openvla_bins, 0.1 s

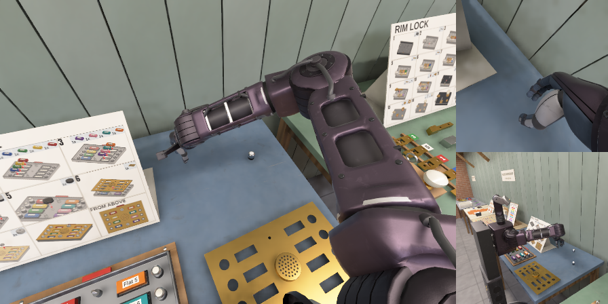R -138 9 645, 0 65 76, -52 -65 56, 33, tips 13 17 104, 20 62 105, 6 62 105, -9 34 55, -18 33 50. Base. Camera 563, 0 -65 -76

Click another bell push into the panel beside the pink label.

129 124 131 128 129 129 102 128 128 128 128 128 128 128 128 128 128 128 128 128 128 128 128 128 128
